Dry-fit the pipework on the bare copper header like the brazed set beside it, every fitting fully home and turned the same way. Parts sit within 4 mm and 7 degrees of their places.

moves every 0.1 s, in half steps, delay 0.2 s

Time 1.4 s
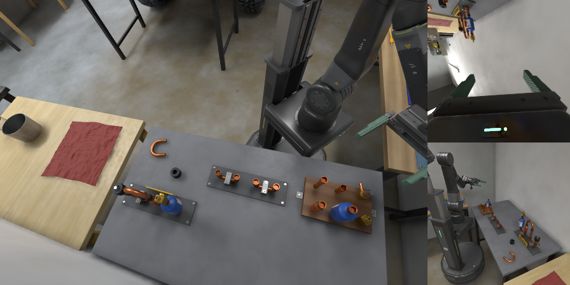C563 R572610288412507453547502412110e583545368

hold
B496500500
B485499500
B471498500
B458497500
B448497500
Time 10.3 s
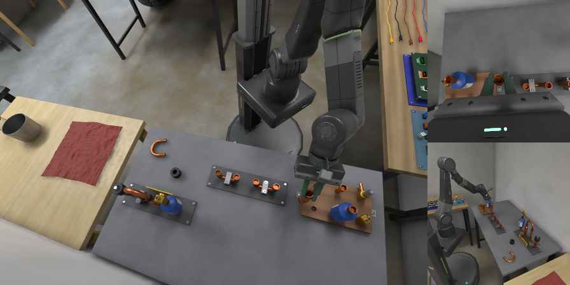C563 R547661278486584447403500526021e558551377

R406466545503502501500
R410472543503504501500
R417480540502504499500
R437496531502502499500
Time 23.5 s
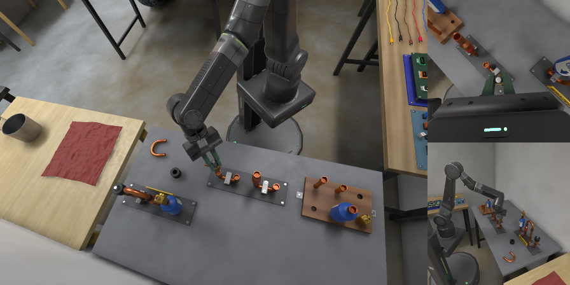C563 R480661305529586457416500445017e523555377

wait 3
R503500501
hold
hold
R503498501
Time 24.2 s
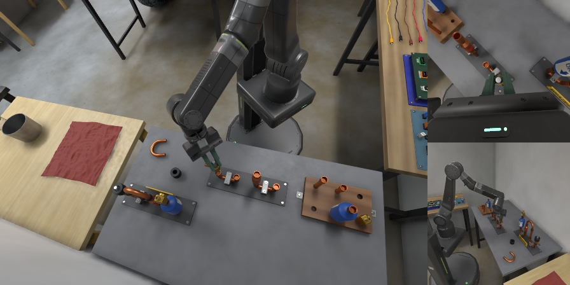C563 R480661305528586457417500445017e523555377

hold
R503500501
R503506501498500501500
R503512501
R503514501
R502514499
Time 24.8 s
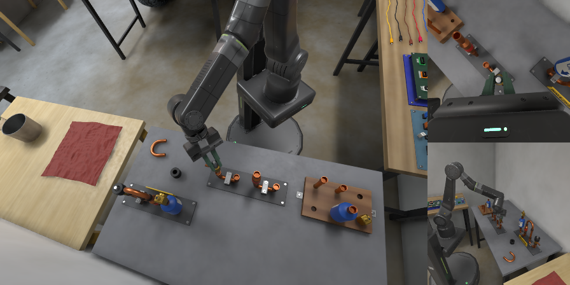C563 R480661305528586457417500445017e523555377

R502514499
R501514502
R501514502
R501516502
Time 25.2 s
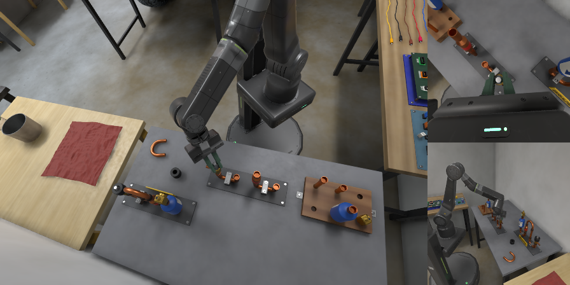C563 R480665305528586457417500445017e522556375

R503520501
R503526501502500499500
R504532500
R504534500504500498500
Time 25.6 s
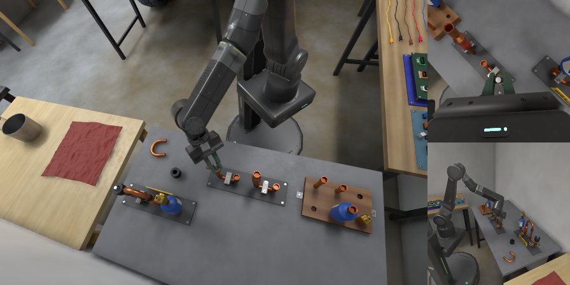C563 R480667305528586456417499445017e520557374

R504528500
hold
R504528500
hold
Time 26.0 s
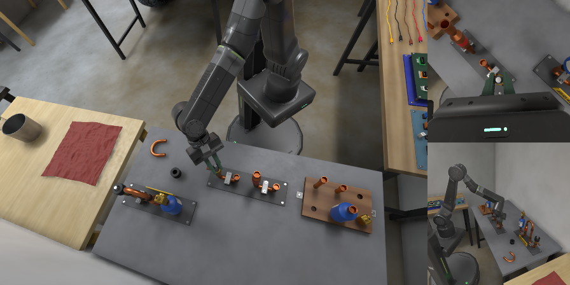C563 R480670305528586457417500445017e519557373

hold
R504518500
R504510500503500501500
R504502500
R504498500500500500500
R503496501
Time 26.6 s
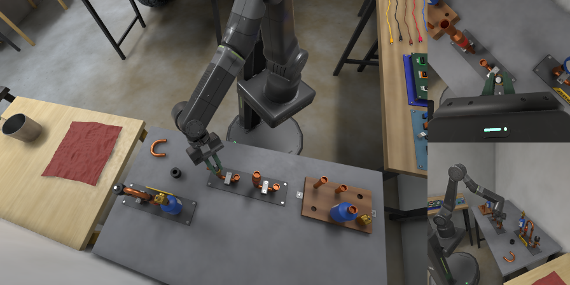C563 R480670305528586457417500445017e519558373

hold
hold
R503496501500500500516
hold
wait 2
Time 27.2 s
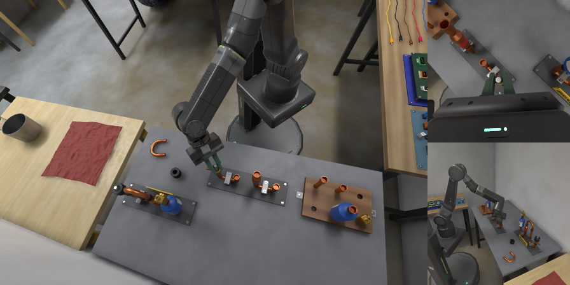C563 R480670305528586457417500445017e520557373

hold
hold
hold
R503500501
hold
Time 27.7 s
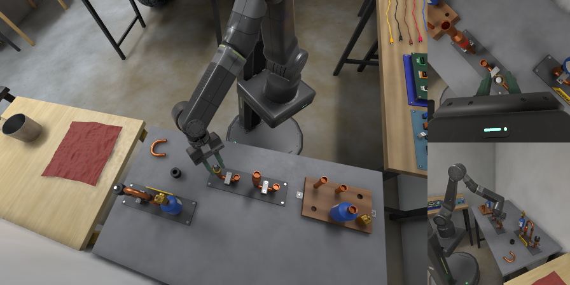C563 R480669305528586457417500445033e520557374

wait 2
R493490514
R485480525498502501500
R483480525499508503500
R483484521500516504500
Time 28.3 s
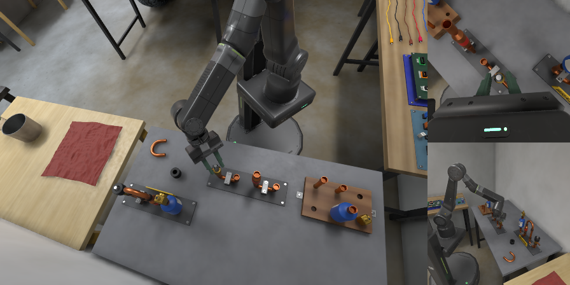C563 R479668307528586457416500445033e520557374

R476490520500526504500
R467498519502532504500
R464506517503534503500
R464512512505534502504
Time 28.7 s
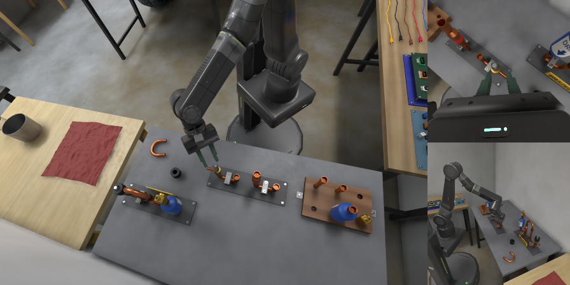C563 R474665312519586453409497458033e522554379

R460516509505534502500
R459520507505534502510
R461522507504534500500
R463522506503534501506
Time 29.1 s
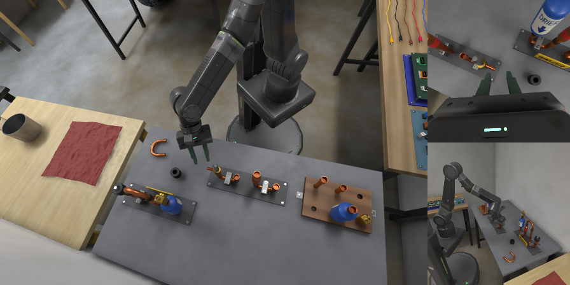C563 R465668314506588453401497483042e521554380

R461524507501534502500
R460524505500534500506
R460524505500534500500
R460526505498534501504
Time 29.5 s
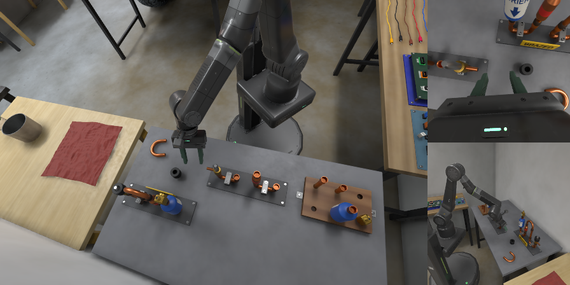C563 R456674316493589455400497509055e518556377

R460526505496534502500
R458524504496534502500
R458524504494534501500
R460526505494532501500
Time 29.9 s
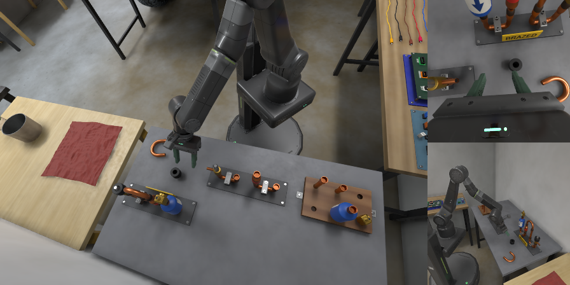C563 R446680316482588457406498535059e514559374

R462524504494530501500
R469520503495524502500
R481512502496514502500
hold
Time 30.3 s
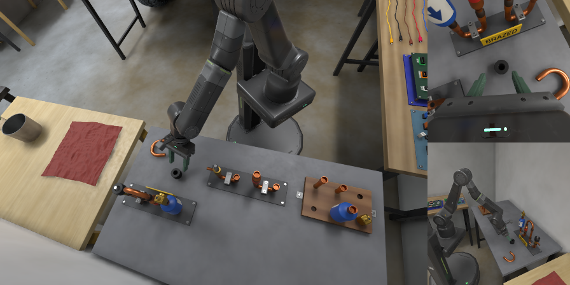C563 R438685317473587458416500554059e508563370

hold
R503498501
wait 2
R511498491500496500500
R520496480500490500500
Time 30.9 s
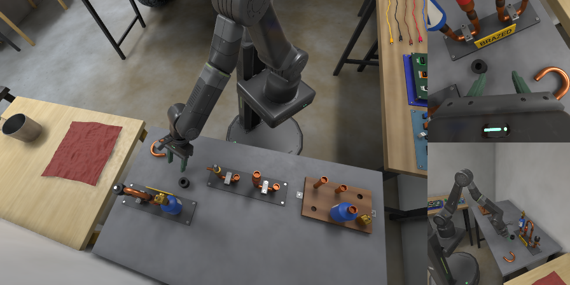C563 R436686317470586458419500559059e507564369

R530496469500484500500
R536498464501480502500
R533500465500482500500
R523500474500488500500
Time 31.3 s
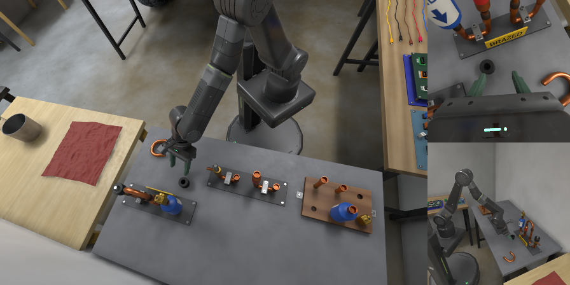C563 R440686312473586456414500552059e508564368

R513500485500494500500
hold
hold
hold
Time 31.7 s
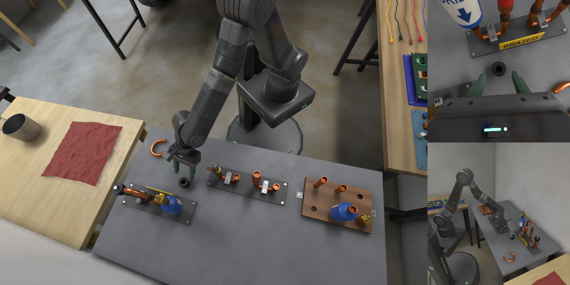C563 R444686307477586454411500545059e510565366

hold
R499514492
R494530483
R491536480
R492532482
R493528485
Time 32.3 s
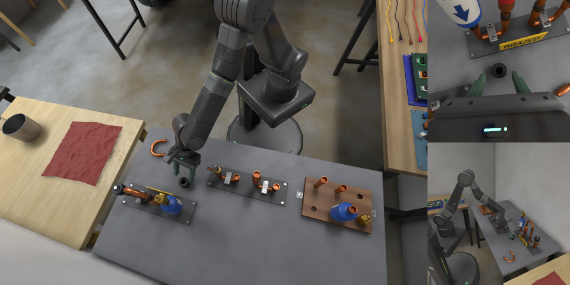C563 R444688306477586454411500545059e508567363

R497522488498498501460
R499514492498498501460
R499504498500500500460
hold
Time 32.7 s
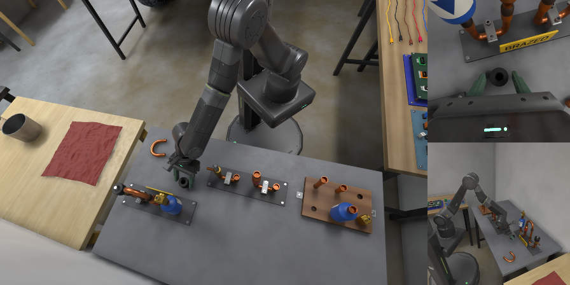C563 R442696302477586454410500544059e504572359

hold
R502500499500500500461
hold
hold
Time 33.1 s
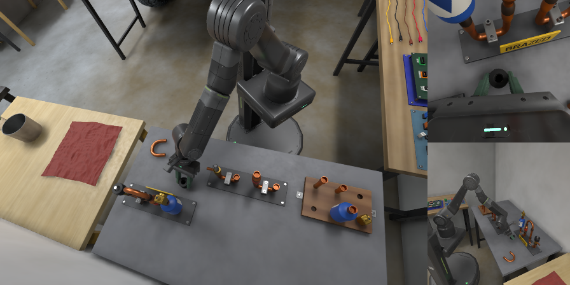C563 R441697301477586454410500544039e503572358

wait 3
R505480502498502501500
R510456502496502502500
R521430502496502502500
R535414504498502501500
